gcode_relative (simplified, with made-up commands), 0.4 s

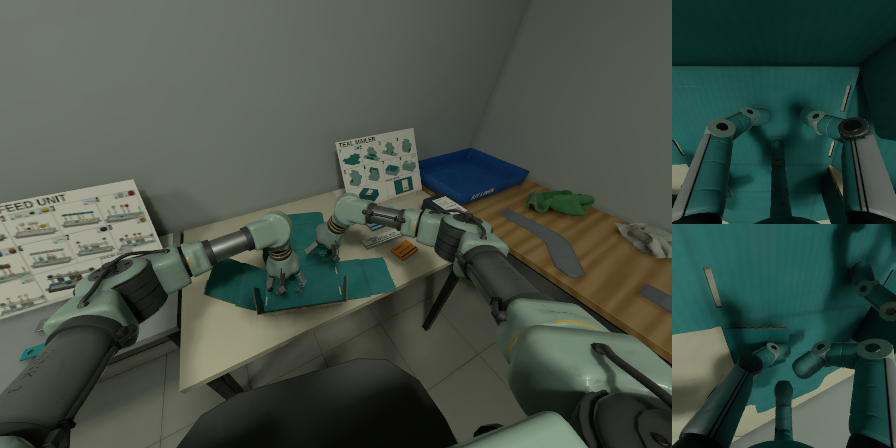R 634 -97 834, 25 37 -90, 50 75 44, 10, tips 0 0 146, 16 9 108, -17 9 109. L 534 14 819, 1 -1 -100, -42 91 -1, 42, tips 0 29 147, 23 -13 148, -21 -22 147. Base. Camera 106 -23 1410, 74 -19 -65, -25 -97 0

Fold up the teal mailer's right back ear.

T1 G91 G1 X-4.1 Y-34.6 Z29.8 A4.5 B-2.7 C-0.1 S9.7
T2 G91 G1 X0.2 Y0.7 Z-0.1 A0.0 B0.0 C0.0 S43.3
